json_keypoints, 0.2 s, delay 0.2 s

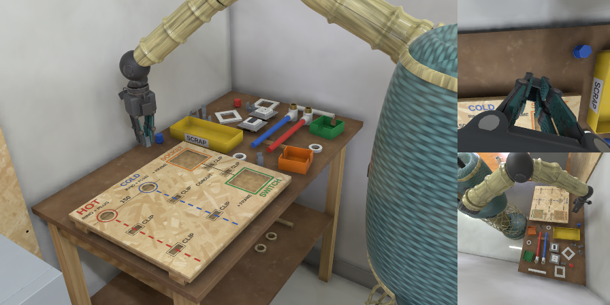R 912 -67 94, 1 -1 -100, -37 -93 0, 15. Base. Camera 11 809 739, 48 -72 -50, -84 -54 -3
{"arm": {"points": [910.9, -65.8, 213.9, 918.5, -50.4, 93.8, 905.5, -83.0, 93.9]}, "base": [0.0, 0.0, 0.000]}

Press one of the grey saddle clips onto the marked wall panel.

{"arm": {"points": [875.7, -18.5, 215.1, 877.0, -9.5, 95.0, 875.5, -29.7, 95.2]}}
